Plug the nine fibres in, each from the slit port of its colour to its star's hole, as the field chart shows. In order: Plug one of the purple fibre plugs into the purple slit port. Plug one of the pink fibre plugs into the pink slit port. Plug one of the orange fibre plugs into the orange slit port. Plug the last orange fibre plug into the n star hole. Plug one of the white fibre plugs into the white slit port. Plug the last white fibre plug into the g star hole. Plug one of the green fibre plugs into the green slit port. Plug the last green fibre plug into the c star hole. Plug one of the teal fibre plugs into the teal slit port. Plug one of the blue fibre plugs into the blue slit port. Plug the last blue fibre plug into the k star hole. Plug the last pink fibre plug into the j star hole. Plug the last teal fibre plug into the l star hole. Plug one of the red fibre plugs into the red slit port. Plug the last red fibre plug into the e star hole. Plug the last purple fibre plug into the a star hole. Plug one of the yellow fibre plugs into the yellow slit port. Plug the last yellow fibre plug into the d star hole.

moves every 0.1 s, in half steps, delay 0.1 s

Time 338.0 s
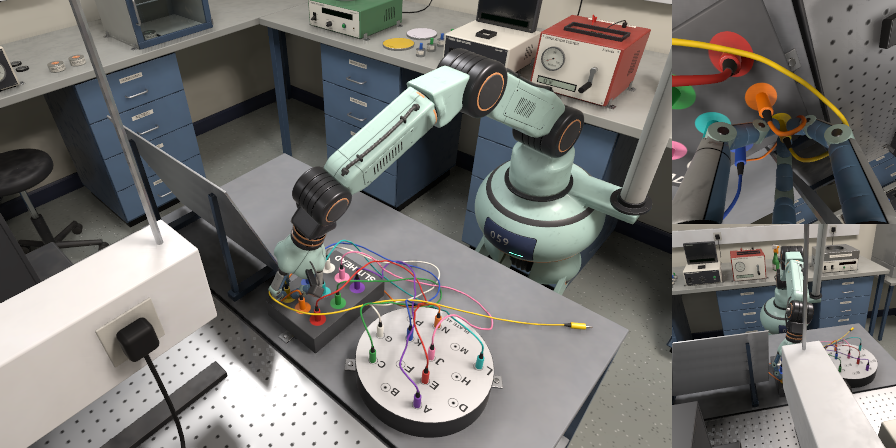C538 R468673417467594506407466516017t500483642i513507644m486509645e556591463

Rt500491505i502502502m499500502
Rt500495506i500500502m502499502
Rt500502505m503498501
Rt500504504
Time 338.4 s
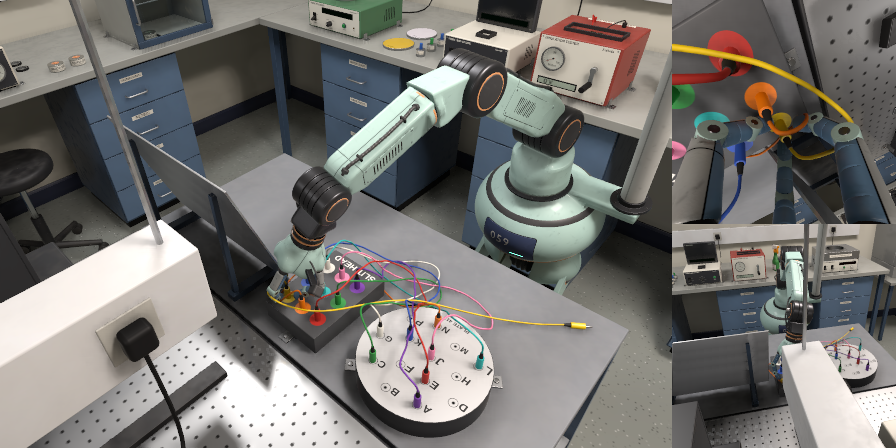C538 R468672417467594506407466517023t500479644i516509646m484510647e556591464

Rt500502504
Rt500498503
Rt500492502
R498504501t500486500
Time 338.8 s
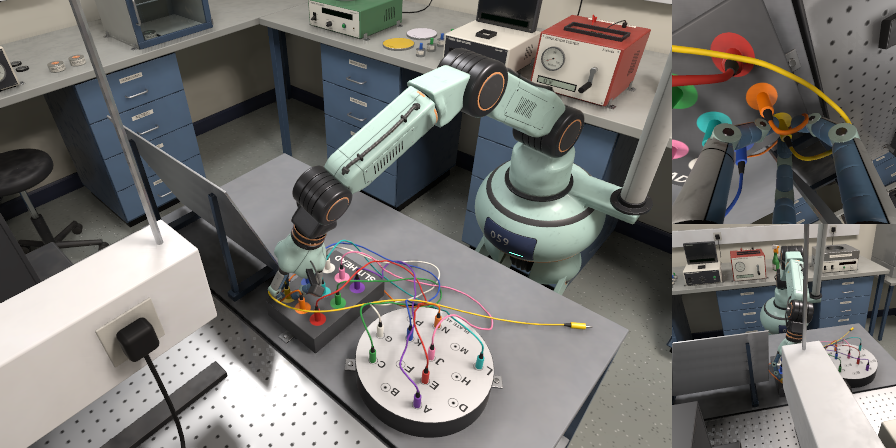C538 R468672417467594506407466517018t500485647i515509646m485510647e556591464

R500482500t500491497
R507454500t500491497
R522424499498500494500t500497498
R544410503498500487500t500501502m500499500
